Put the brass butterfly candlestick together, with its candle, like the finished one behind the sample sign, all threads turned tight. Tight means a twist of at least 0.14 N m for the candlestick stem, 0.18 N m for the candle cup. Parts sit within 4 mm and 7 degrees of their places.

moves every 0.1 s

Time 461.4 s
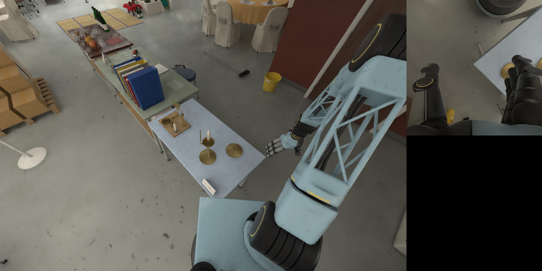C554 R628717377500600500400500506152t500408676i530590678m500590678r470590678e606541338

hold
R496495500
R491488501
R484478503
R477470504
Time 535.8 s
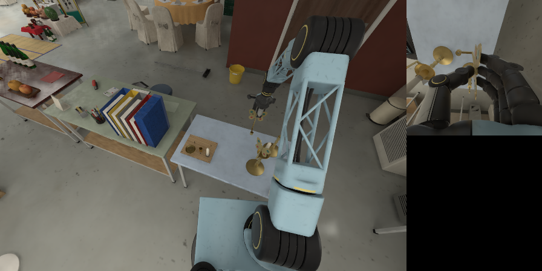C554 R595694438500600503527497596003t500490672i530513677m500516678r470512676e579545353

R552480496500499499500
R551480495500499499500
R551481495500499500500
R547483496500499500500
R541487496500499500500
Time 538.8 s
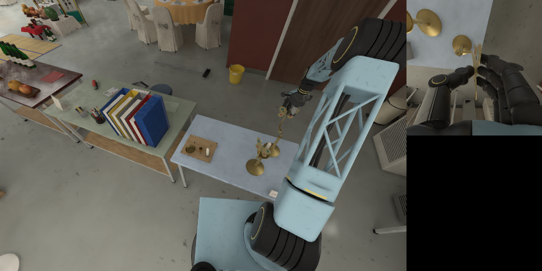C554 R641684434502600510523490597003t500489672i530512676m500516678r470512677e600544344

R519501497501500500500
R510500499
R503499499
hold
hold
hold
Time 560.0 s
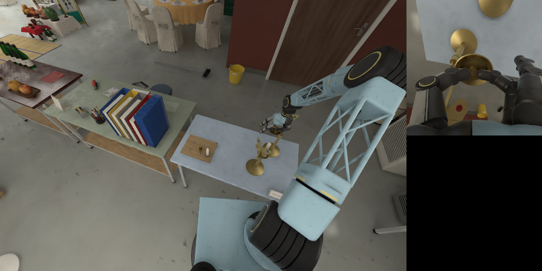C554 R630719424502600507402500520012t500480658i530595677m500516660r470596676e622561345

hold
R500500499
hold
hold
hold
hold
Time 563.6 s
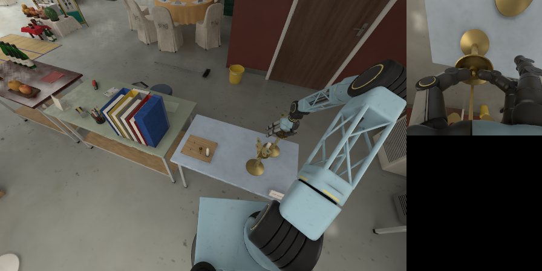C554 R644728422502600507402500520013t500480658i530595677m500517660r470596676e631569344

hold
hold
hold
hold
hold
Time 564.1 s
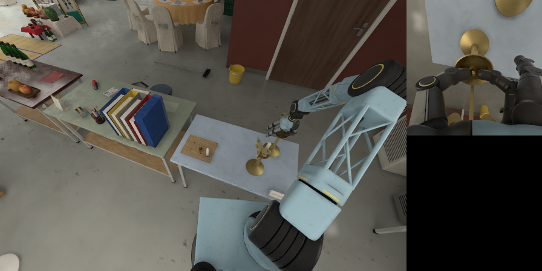C554 R644727422502600507402500520012t500480658i530595677m500516660r470596676e630569344

Rt500505497m500491496r500499500
Rt500502499m500497499
Rt500499500m500501500r500501500
Rr500501500
Rt500498500
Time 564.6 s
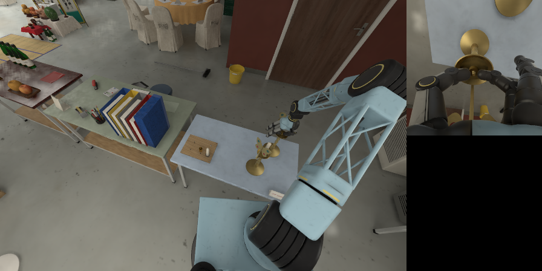C554 R644727422502600507402500520013t500480658i530595677m500516660r470596676e630569344

Rm500502500
R500500500t500497500m500503500
Rt500496500i500505497m500504500r500505497
Rt500497500i500517491r500515491
R500500500i500520488r500517490
Ri500516490m500501500r500518488
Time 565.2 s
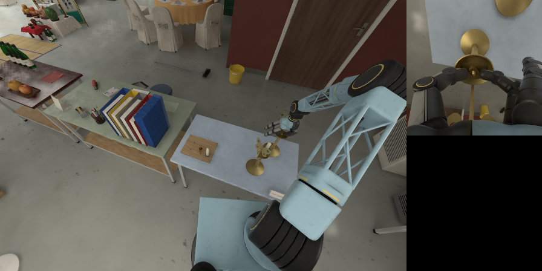C554 R644728422502600507402500520021t500476658i530608669m500521660r470608670e630569344

Ri500514489r500514490
Ri500511492r500511491
Ri500508493r500507494
Rt500501500r500504496
R500499500i500502498
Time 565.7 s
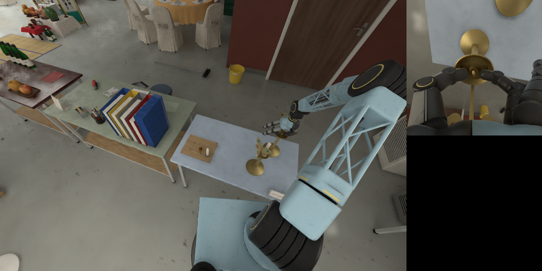C554 R644728422502600507402500520022t500476658i530623658m500521660r470623657e630569344

R500491500
R499483500
R496480500500499500500r500501500
R491484500
R484494502499498500500
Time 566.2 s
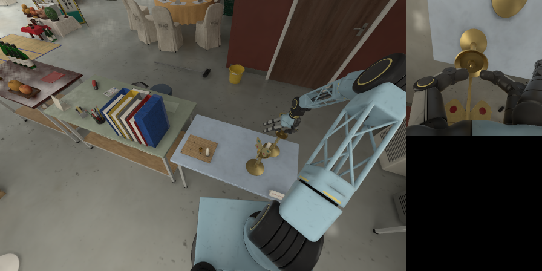C554 R641720422502600507402500519021t500476658i530625656m500521660r470626656e629564342

R475503503499497500500
R465509503500495500500
R456512503500494500500
R451513504499493500500
R449514505499493500500
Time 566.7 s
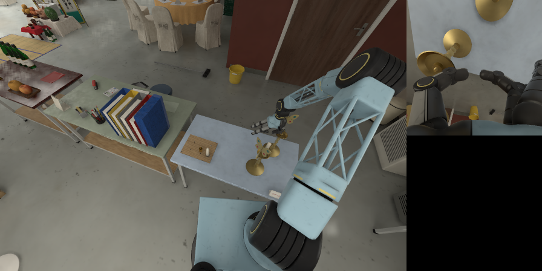C554 R620726423501600506400501508021t500476658i530625656m500521660r470625657e620563349

R452513505499493500500
R456512503499493500500
R466509502500495501500
R476507502500497501500
R488503501
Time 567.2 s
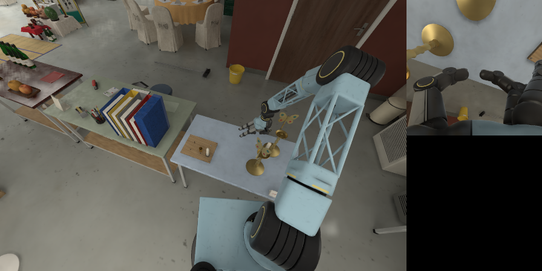C554 R602731425500600505400500499021t500476658i530625656m500521660r470625657e609565356

hold
hold
hold
hold
Rt500493507m500507506
Rt500476517m500527517
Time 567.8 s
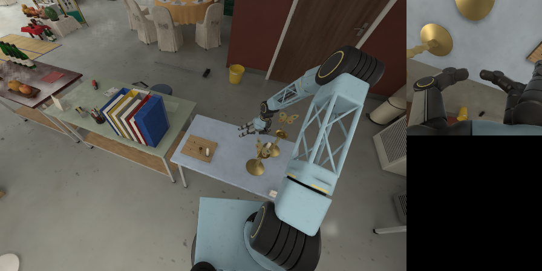C554 R601731425500600505400500499024t500476659i530625656m500522661r470625657e609566357

Rt500451521m500551520
Rt500441512m500559511
Rt500455503
Rt500475497m500522496
Rt500487497m500508498
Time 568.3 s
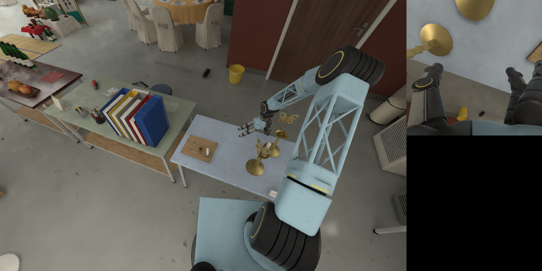C554 R601731425500600505400500499150t500414678i530625656m500587679r470625657e609566357

Rt500493498
R499500499t500498499m500499500
R490501499500498500500t500504499m500494500
R480502499500497500500t500508499m500491500
R471503498500496500500t500510499m500490499
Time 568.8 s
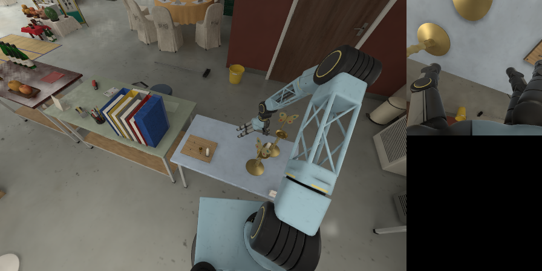C554 R598731424500600505400500497151t500411677i530625656m500586679r470625657e606565358

R467503497499496499500t500510499m500490499
R465504497499495499500t500509500m500490500
R464504498500495500500t500508500m500490500
R465504498500495500500t500507500m500489500
R466503497499495500500t500506500m500488500
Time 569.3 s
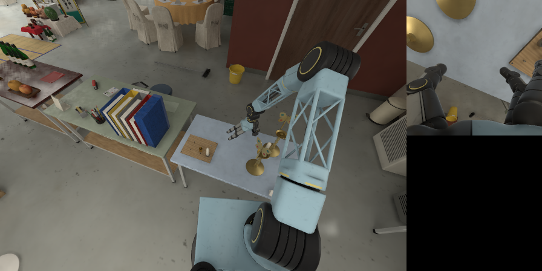C554 R578733423500600504401501488119t500426676i530625656m500568678r470625657e594565362

R465503497499496500500t500507500m500488500
R465504497500496500500t500507500m500488500
R465504497500495500500t500508500m500489500
R465503497499495500500t500509500m500489500
R465503497499495500500t500509499m500489500
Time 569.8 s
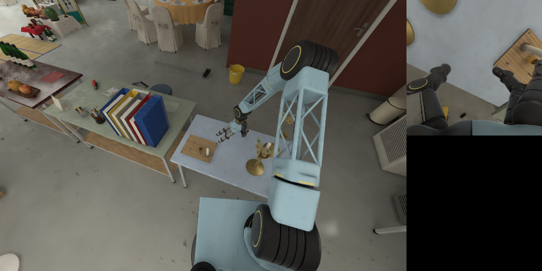C554 R559735421500600503402501480092t500436676i530625656m500551678r470625657e582565366

R465504498500495500500t500509499m500488500
R465504498500495500500t500509500m500488500
R465504497499496500500t500510500m500488500
R465503497499496501500t500510500m500495500
R465503497500495501500t500511500m500495500
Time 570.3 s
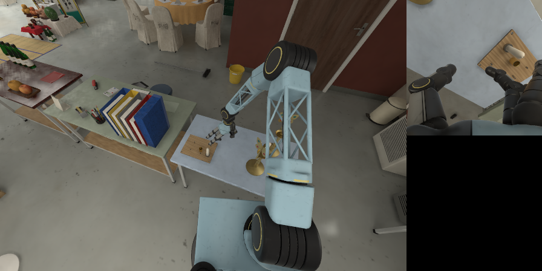C554 R540737419500600502404500471063t500448676i530625656m500535678r470625657e569567369

R465504498500495500500t500511500
R465505498500495500500t500512500
R465507497500495500500t500507500
R467509497499495500500t500505499i500498502m500489498r500498501
R468513497499495500500t500501500i500500501m500499500r500499500
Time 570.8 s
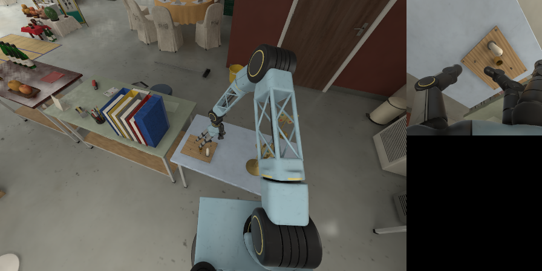C554 R522741418500600501407500462046t500461676i530625657m500531678r470624658e557570372

R469516498500495500500t500503500m500501500r500501499
R470519497500495500500t500504499i500499501m500498499r500501499
R472520497500495500500t500513497i500496504m500483495r500496504
R473522498500495500500t500501500i500501499m500502500r500500501
R474523498500496500500t500500501i500503497m500507502r500501499
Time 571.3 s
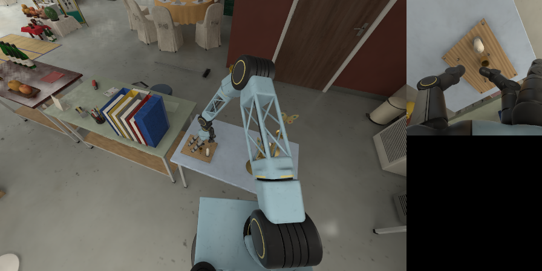C554 R506751416500600500411500454028t500469674i530622660m500520675r470623659e545580376

R477522498500496500500i500503497
R481520499500496500500r500501499
R488518499
R494517499
R499510500
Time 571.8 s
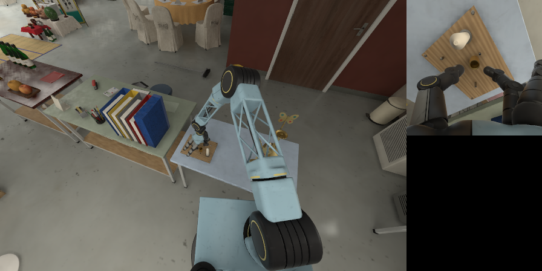C554 R497762415500600500414500450043t500466676i530624657m500532678r470623659e537591378

hold
hold
R500500499
hold
R500500500
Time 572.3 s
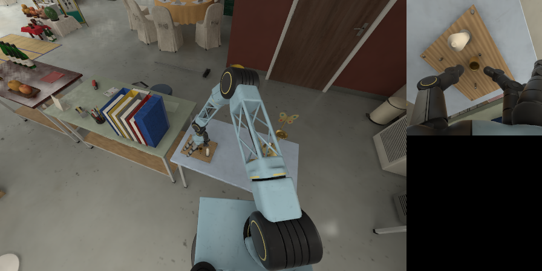C554 R497763415500600500414500450043t500466676i530624657m500532678r470623659e537591378

hold
hold
R499508500
R499517500t500501500m500498500
R500520500500499500500t500504500m500496500
R500516500t500506499i500498502m500490498r500500499
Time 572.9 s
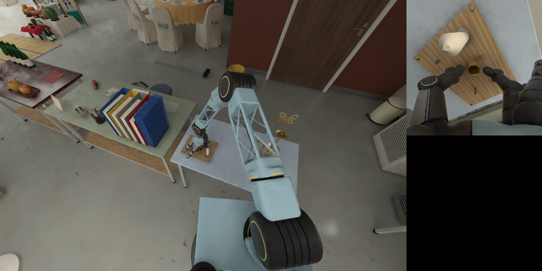C554 R497770415500600500414500449038t500467676i530624657m500529678r470623659e536596379

R500508500t500501500i500501500m500499500r500502498
Rt500502500m500500501
Rm500503501r500503497
R501500499m500499500r500504497
Rt500504501m500495500
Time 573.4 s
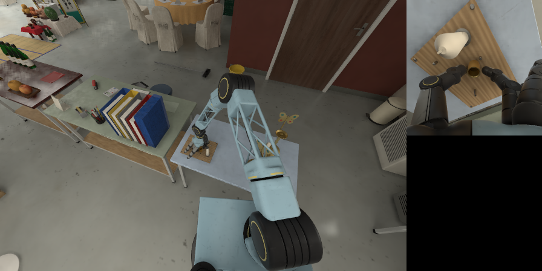C554 R497771415500600500414500449034t500470675i530624657m500527678r470622659e535598380

Rm500495500
Rt500504500m500495500
Rt500501500m500499500
Rt500508497i500499501m500488496r500498502
Rt500516494i500496504m500476490r500493506
Rt500522491i500492507m500468485
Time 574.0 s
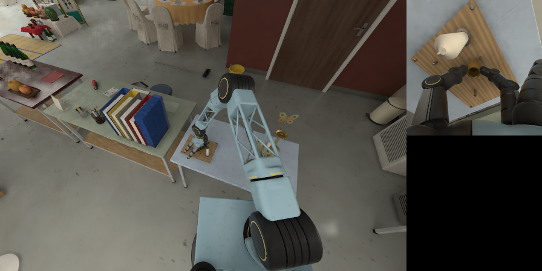C554 R497771415500600500414500449023t500474675i530623659m500521678r470623659e535598380

Rt500520492i500491507m500470486r500492506
Ri500492506m500471487r500492506
Rt500519493i500492506r500492506
Ri500492505r500492505
Ri500492505r500492505
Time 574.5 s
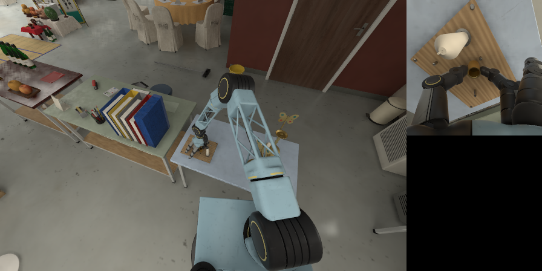C554 R497771415500600500414500449022t500476675i530611668m500521677r470610668e535598380

R500498500t500518493i500495503m500472487r500492505
R500490500i500494503m500472488r500492505
R501482500t500518494i500494503r500492504
R505478502
R512478504i500495503
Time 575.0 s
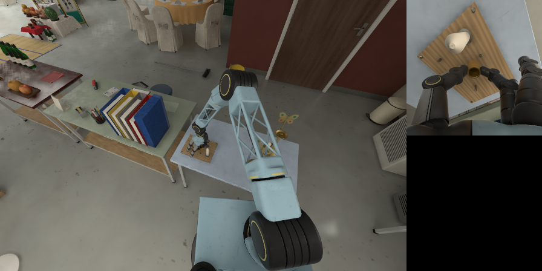C554 R498765416500600500414500449022t500476675i530601674m500521677r470598675e537593379

R523478508i500495502r500496501
R533477512500501500500t500517494m500473489
R540477513t500516494m500474489
R543476513i500498501m500475489
R546476511t500515495m500476490
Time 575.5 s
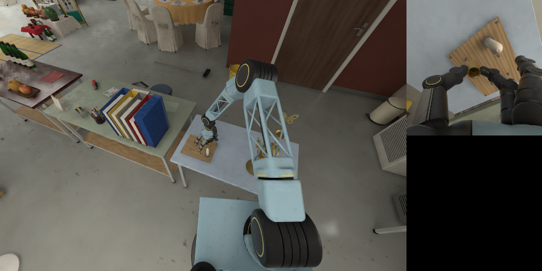C554 R515753422500600501414501449022t500476675i530596676m500521677r470594676e553583377

R548475509
R550476506
R551477503
R551479500
R551479499
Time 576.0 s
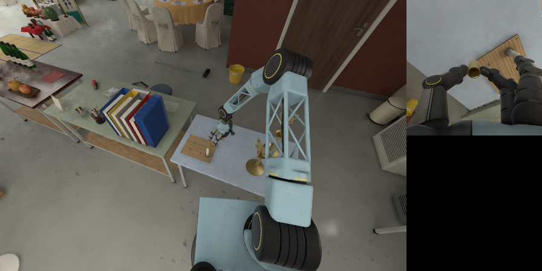C554 R542740425500600501414500449022t500475675i530594677m500521678r470594676e575573372

R552480497499501500500t500514495m500477491
R552481496
R552481496
R552481495
R553481496e539490479
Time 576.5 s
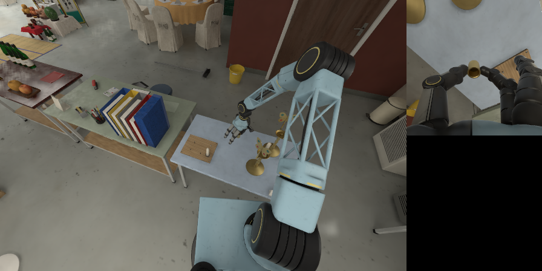C554 R567731423500600500413500450022t500475675i530594677m500521678r470594676e595565362

R553482497e538492479
R554483497500501500500e535493479
R553484497e532494478
R553484498e531496478
R553484498e530497479
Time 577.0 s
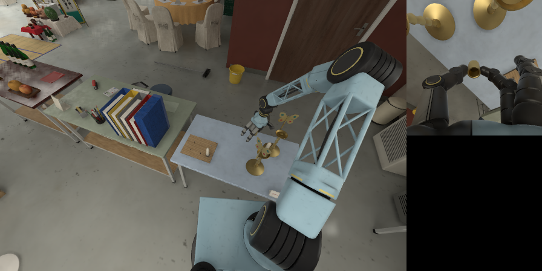C554 R599720422500600500413500451022t500475675i530594677m500521678r470594676e615561350

R553484498e529498479
R553485498e527500479
R552486498e525501480
R550486499500501500500e523502482
R546488498e520503484
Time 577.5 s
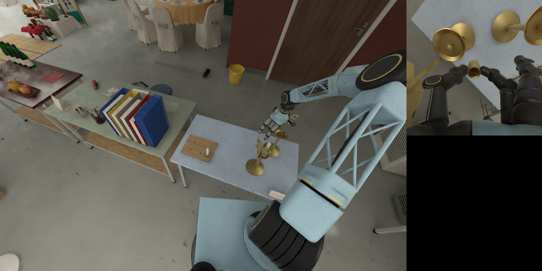C554 R624713422500600500413500451022t500475675i530594677m500521678r470594676e629561339

R540491498e517504487
R531495499e513505492
R523500500e509506496
R515504500e506506499
R508506500e504505500
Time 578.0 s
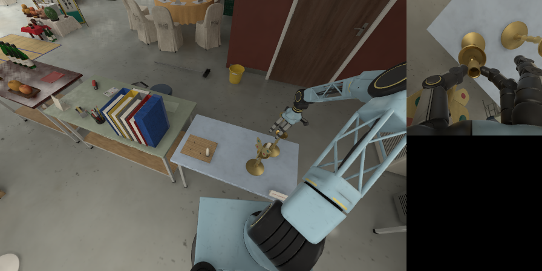C554 R643711421500600500413500451022t500475675i530594677m500521678r470594676e636564335

R503506500
R501505500
R500502500
hold
hold
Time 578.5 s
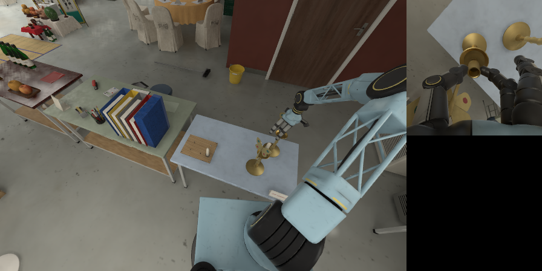C554 R644713421500600500413500451022t500475675i530594677m500521678r470594676e637566336

hold
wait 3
R500500499
R500502498
R501503498
R500503499
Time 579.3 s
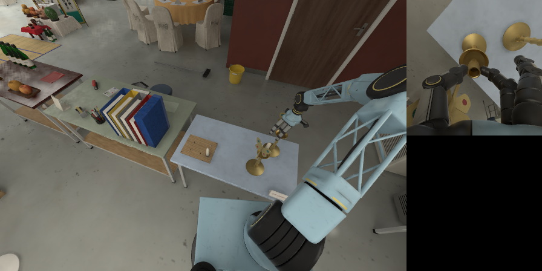C554 R644714421500600500413500451022t500475675i530594677m500521678r470594676e637566336

R500502500
R499502501
R499502501
R499503501
R499503501
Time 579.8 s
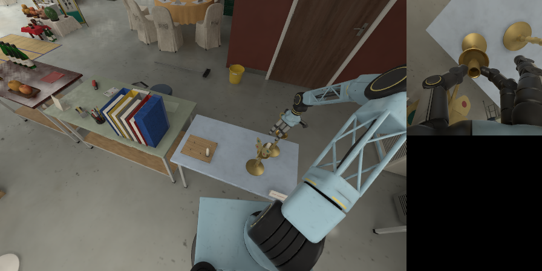C554 R644716421500600500413500451022t500475675i530594677m500521678r470594676e637567336

R499503502
R499504501
R500505500
R500505500
R499499500
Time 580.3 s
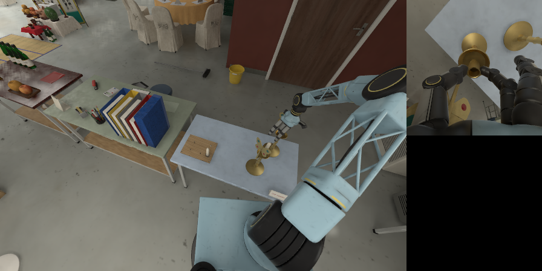C554 R643718422500600500413500451022t500475675i530594677m500521677r470594676e637569338

hold
hold
hold
hold
hold
R500500501500508500500t500511497m500483494
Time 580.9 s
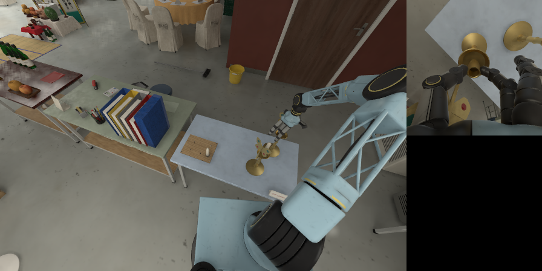C554 R643718421500600500412500453022t500475675i530594677m500521677r470594676e637568337

R501500500500517500500t500504499m500494498
R500499500500528499500t500499500m500499500
R500500500500537499500m500499500
R500500500500541500500m500499500
R500499500501540500500
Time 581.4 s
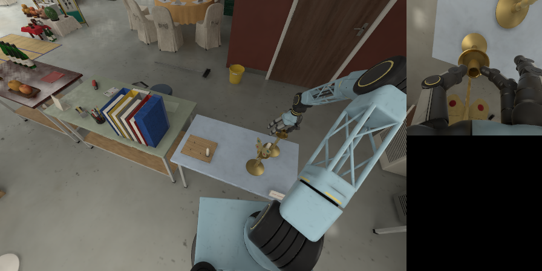C554 R644718421500600500401500512026t500473676i530594677m500523678r470594676e630565341

R501499500500534500500t500499500i500502499m500502500r500502499
R500499500500523500500t500496499m500504499
R500500500502500500500m500504499
R501500499505478499500t500497500
R501500498506468499500t500499500i500513493m500502500r500512494
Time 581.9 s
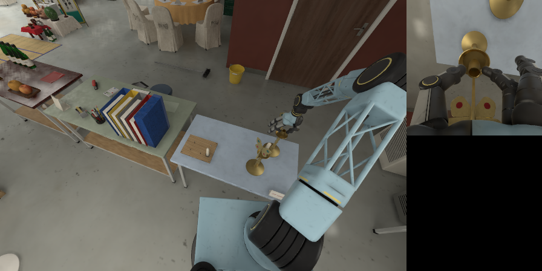C554 R644718421500600505402499518034t500470675i530596676m500527677r470596675e628563342

R500500499506467498500t500500501i500517491r500519489
R499501499506467498500i500519488r500517490
R499501499506467497500i500515489r500517489
R500501498506468496500i500512491r500512491
R500501499505468496500t500502500i500509492m500500501r500509493
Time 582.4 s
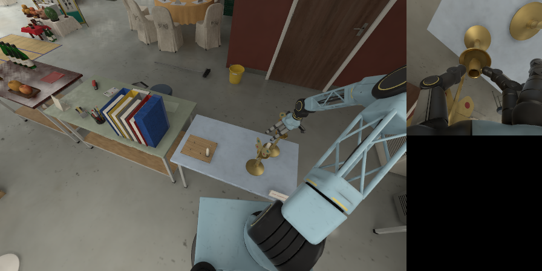C554 R643718421500599515410506457034t500470676i530621660m500527677r470622660e637564333

R500501499503468496500t500505500m500496501
R500500500502470496500
R500500500501482497500t500503499i500501499m500495499r500502498
R500500500500494499500t500511496i500498502m500484494r500498502
Rt500510497i500494505m500486495r500493506
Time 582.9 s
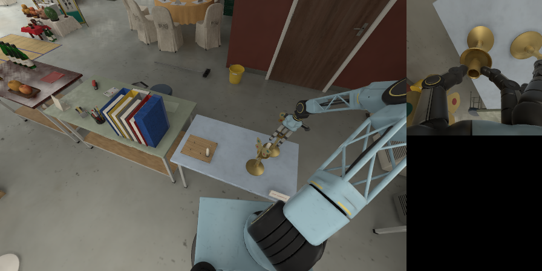C554 R644718421499598517431512429025t500475675i530623658m500523677r470622660e643566328

Ri500492506m500486495r500490508
Rt500510497i500492506m500485495r500490508
Ri500492506r500492506
R500499500500510502500i500492505r500494504
R500499500500528505500t500509497i500492505m500486495
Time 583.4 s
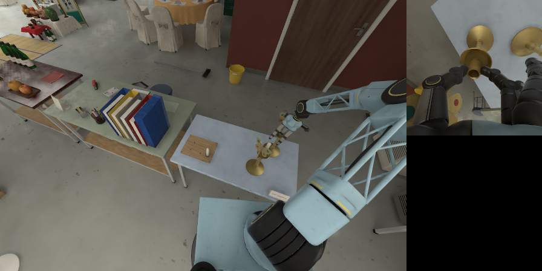C554 R644718421499598517426511433024t500475675i530612666m500523677r470610669e643566329

R499499500500541507500i500492505r500497502
R499499500500546507500i500494504m500487496r500495503
R500499499500547508500t500508498i500494504
R500499500500547508500i500494504r500497502
R499499500499546508500t500504499i500498501m500493498r500501500
